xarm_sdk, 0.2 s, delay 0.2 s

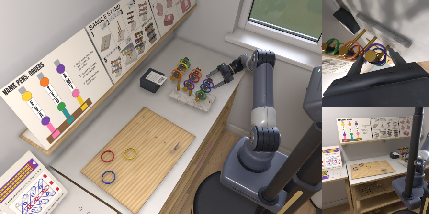R 456 -336 901, 53 74 -42, -58 -4 -81, 77. Base. Camera 90 815 2078, 34 -54 -77, -85 -53 0
arm.set_servo_cartesian([455.7, -336.3, 900.6, -117.2, 23.8, -47.5])
arm.set_gripper_position(593)
base.move(0.0, 0.0, 0.0)

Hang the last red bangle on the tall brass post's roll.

arm.set_servo_cartesian([429.3, -281.1, 935.6, -131.6, 28.4, -45.0])
base.move(0.0, -0.1, 0.0)
